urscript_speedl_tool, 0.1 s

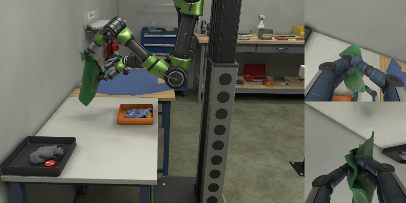R -268 438 1476, -83 54 -14, 41 41 -82, 0, tips 0 -8 146, 12 5 147, -12 6 148. L -316 284 1376, -68 70 22, -6 -35 93, 0, tips 0 10 142, 12 4 143, -12 -3 147. Base. Camera 686, 0 37 93, 100 -1 0

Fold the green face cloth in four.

speedl(in_tool([-0.017, -0.030, -0.038, -0.10, 0.10, -0.53]), a=5) # right
rq_move(255) # right
set_thumb([0.000, 0.000, 0.000]) # right
set_index([0.000, 0.000, 0.000]) # right
set_middle([0.000, 0.000, 0.000]) # right
speedl(in_tool([-0.023, -0.079, -0.018, 0.10, -0.04, -0.29]), a=5) # left
rq_move(255) # left
set_thumb([0.000, 0.000, 0.000]) # left
set_index([0.000, 0.000, 0.000]) # left
set_middle([0.000, 0.000, 0.000]) # left
set_base([0.000, 0.000, 0.00])
